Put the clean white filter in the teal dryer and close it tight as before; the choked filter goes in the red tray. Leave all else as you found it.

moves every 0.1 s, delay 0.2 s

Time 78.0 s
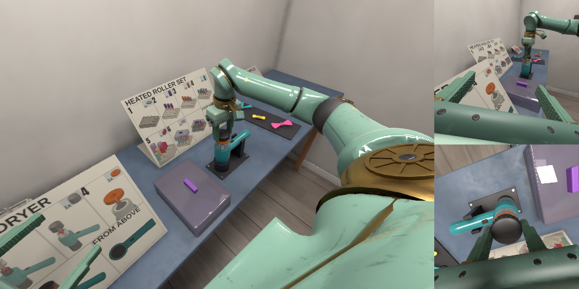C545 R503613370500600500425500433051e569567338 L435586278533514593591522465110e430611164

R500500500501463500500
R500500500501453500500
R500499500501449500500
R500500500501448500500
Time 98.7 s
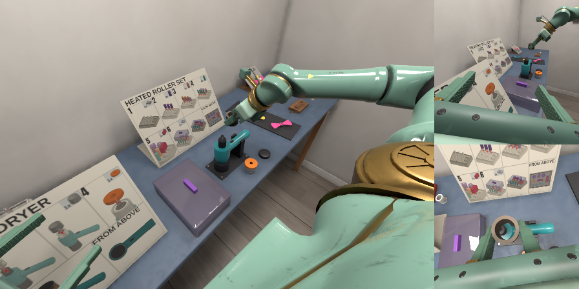C545 R510597373451579537561500580041e602542322 L435586278533514593591522465110e429611164

hold
hold
B500499506
B500497516
B499496527
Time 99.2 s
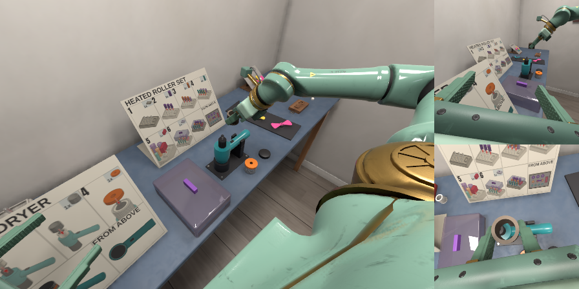C545 R511597373451579538561500580041e602541323 L435586278533514593591522465110e430611163

B499494537
B499492547
R501500500 B499491555
B499490563
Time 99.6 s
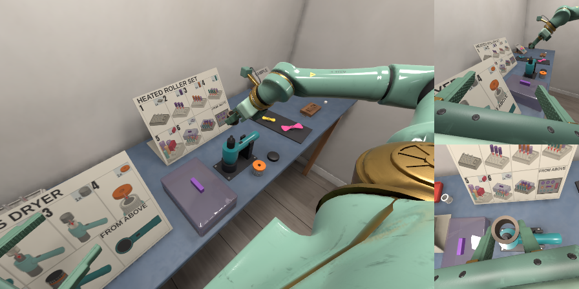C545 R511597373451579538561500580041e600542325 L435586278533514593591522465110e431611162

B499489569
B499488573
B499487576
B499487577
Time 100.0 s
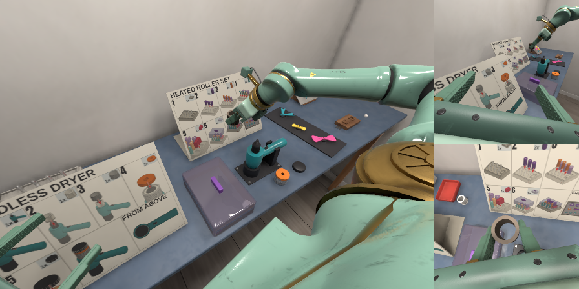C545 R511597373451579537561500580041e600541325 L435586278533514593591522465110e432611162

B499488576
B499488573
B499489569
B499490564
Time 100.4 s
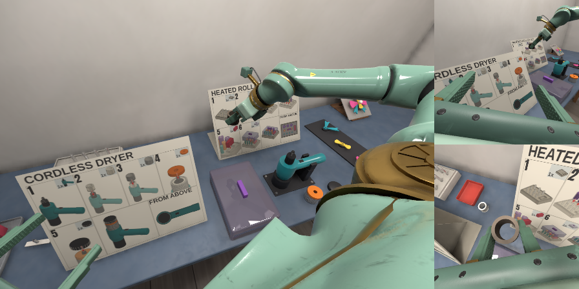C545 R511597373451579537561500580041e600541325 L435586278533514593591522465110e432611162

B499491556
B499492548
B499493539
B499495528
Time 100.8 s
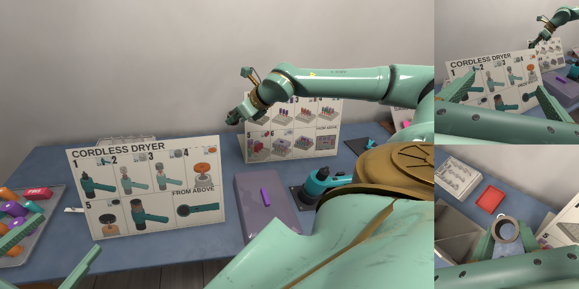C545 R511597373451579537561500580041e601541324 L435586278533514593591522465110e431611163

B499497517
hold
hold
hold
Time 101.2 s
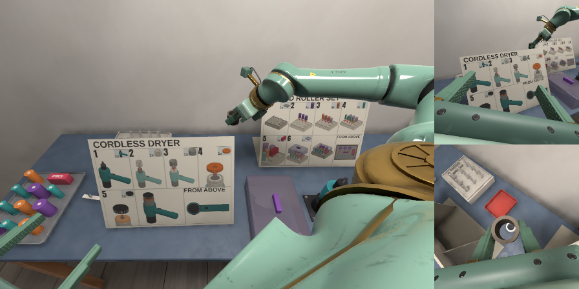C545 R511597373451579537561500580041e602541322 L435586278533514593591522465110e430611164

R499500500
R496504502500499500500
R491510505500498500500
R482520509500496500500
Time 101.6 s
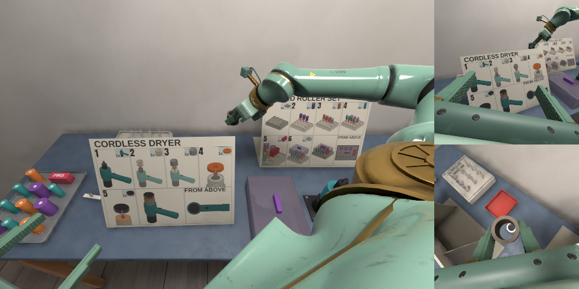C545 R510598374451579537560500580041e601542323 L435586278533514593591522465110e429611164

R473528513500494500500
R468533515500493500500
R466536516500492500500
R466536517501492501500
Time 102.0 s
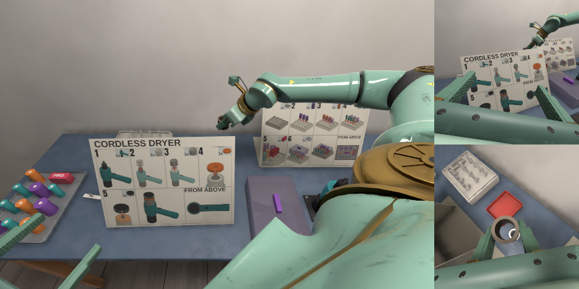C545 R499610379448579532553500585041e591548331 L435586278533514593591522465110e430611164

R466536517501492501500
R466536516501492500500
R466536516500492500500
R470536514500493500500
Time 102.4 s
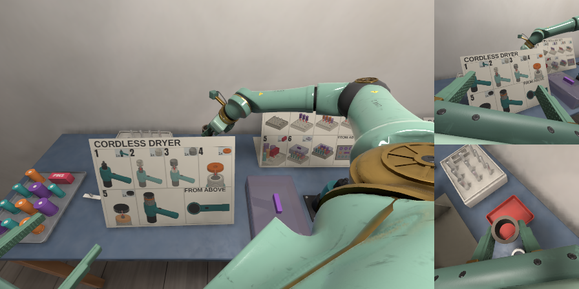C545 R484626386444579525541500591041e574558339 L435586278533514593591522465110e430611164

R476534512501494500500
R486526507501495500500
R495517503501497500500
R499509500
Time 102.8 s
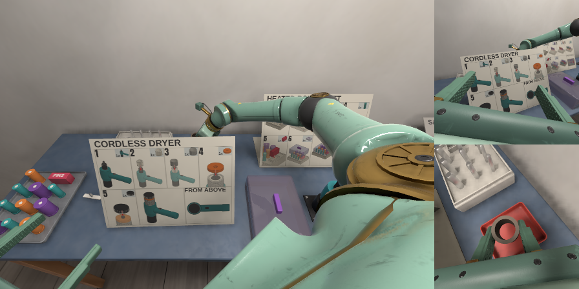C545 R473641391442579519532500595041e558568341 L435586278533514593591522465110e430611164

hold
hold
hold
hold
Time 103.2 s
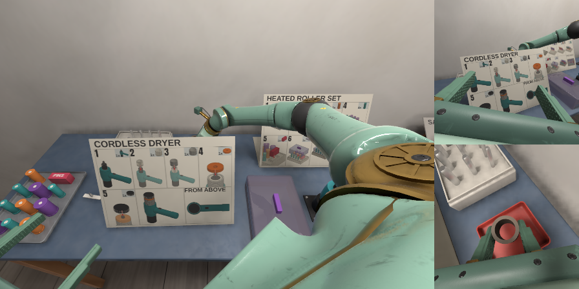C545 R473643391442579519531499595041e557569340 L435586278533514593591522465110e430611164

hold
R503505499
R506511498
R506520498
R505526498
R503522498
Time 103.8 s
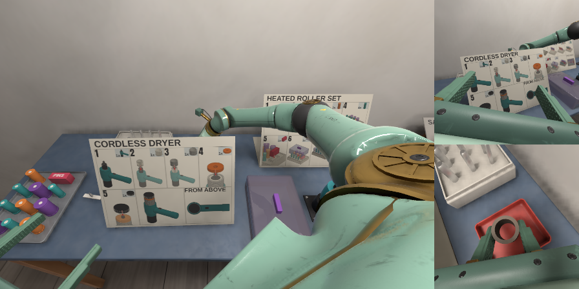C545 R474647391442579519531499595041e557572339 L435586278533514593591522465110e430611164

R501513499
R501506500500500500500
R501503500500500500516
hold
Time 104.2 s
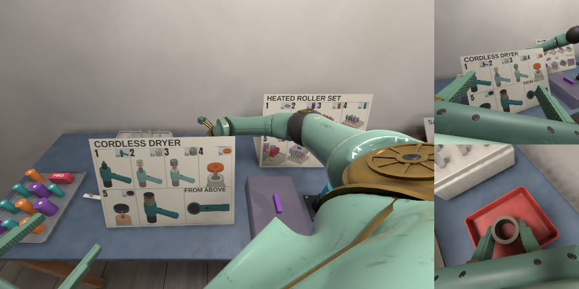C545 R475655390442579519531500595041e555576338 L435586278533514593591522465110e430611164

hold
hold
hold
hold
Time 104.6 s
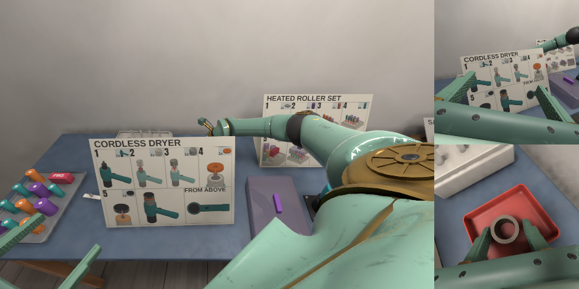C545 R475656390442579519531499595057e555576338 L435586278533514593591522465110e430611164

hold
R500494500
R500487500500500500503
R502477499500502500500
R508469496500505500504e521475507
R520470491500506500500e532472503
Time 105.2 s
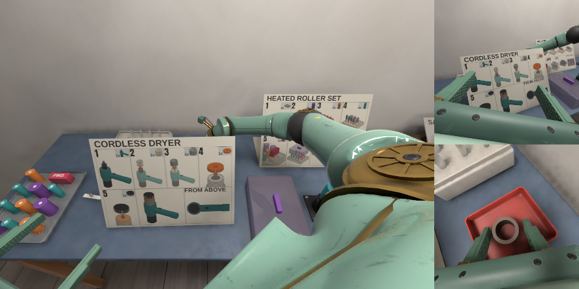C545 R475652390442579520531500595060e558573339 L435586278533514593591522465110e430611164

R532478486500507500503
R540489482500507500500
R541497481500506500500
R538503482499506500500
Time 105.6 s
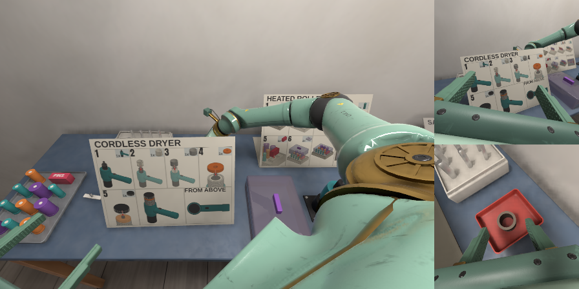C545 R486641386444579526541499591067e574562338 L435586278533514593591522465110e430611164

R532506485499505500503
R520509490500503500500
R508510496500502500500
R502507499
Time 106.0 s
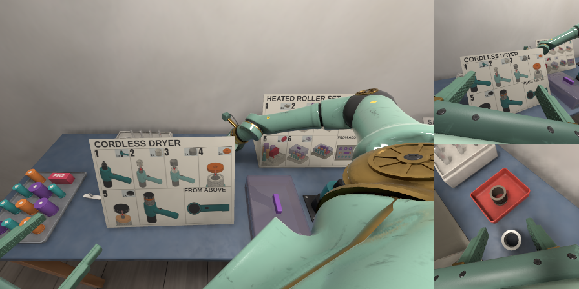C545 R502642379446579530548500587070e585560333 L435586278533514593591522465110e430611164

hold
hold
hold
R500504500500500500497
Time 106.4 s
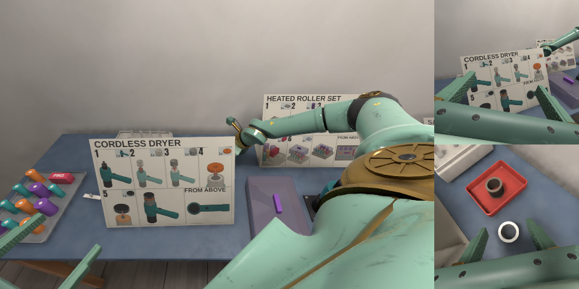C545 R503645378447579531549500587070e585561333 L435586278533514593591522465110e430611164

R499511500
R499519500500500500493
R500523500500501500489
R500519500
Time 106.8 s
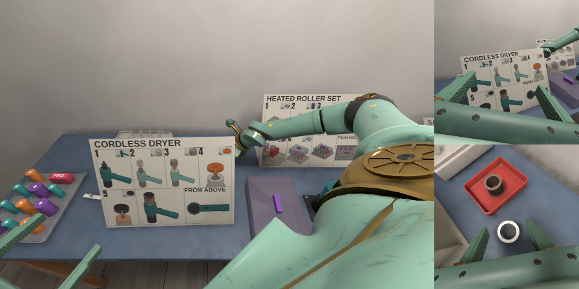C545 R502650378447579530549500587060e583563333 L435586278533514593591522465110e430611164

R500512500
R501506500
R501503500
hold
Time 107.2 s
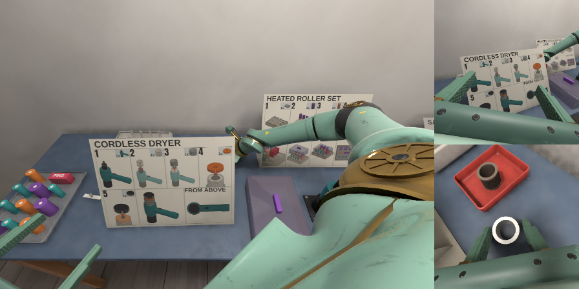C545 R502656378447579531550500587056e581567333 L435586278533514593591522465110e430611164

hold
R499499499500500500460
R500499499500500500460
R500499500500500500460
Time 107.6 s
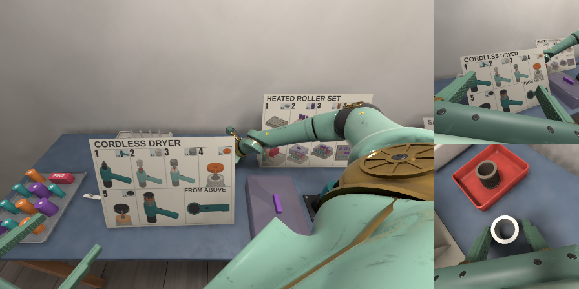C545 R502656378447579531550500587047e581567333 L435586278533514593591522465110e430611164

R500500500500500500490
R500499500500500500490
R500494500500500500490
R500487500
R501475499500501500500
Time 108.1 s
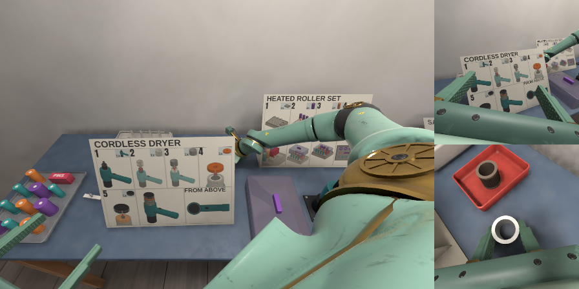C545 R502656378447579531550500587041e581567333 L435586278533514593591522465110e430611164

R503464499
R507457498500502500500
R509453497500503500500
R510452496500502500500
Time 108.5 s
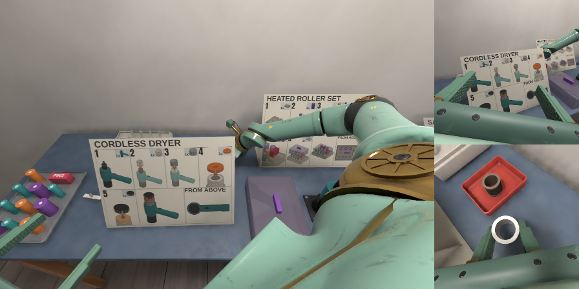C545 R503643378447579532552500586041e587559332 L435586278533514593591522465110e430611164

R510452496500502500500
R511452496500502500500
R511453497500502500500
R510456497499502500500
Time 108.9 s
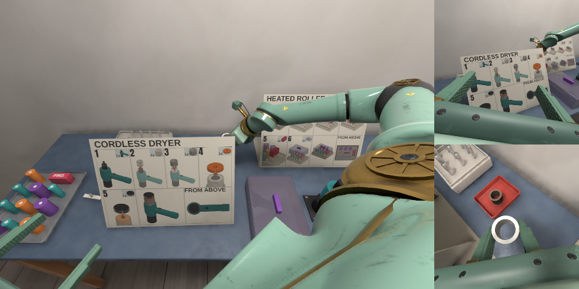C545 R508622377449579535555499583041e596548327 L435586278533514593591522465110e430611164

R508462497499502500500
R506473498
R504483499500501500500
R502491500
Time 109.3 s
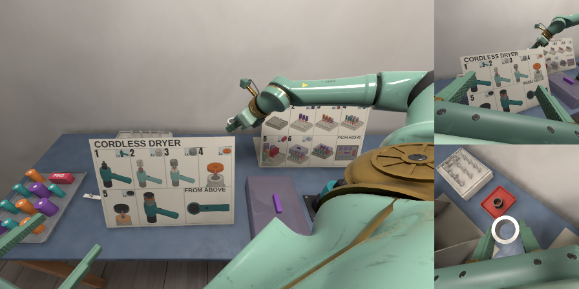C545 R512604376450579536558499581041e602542323 L435586278533514593591522465110e430611164

R500497500
hold
hold
B500500498
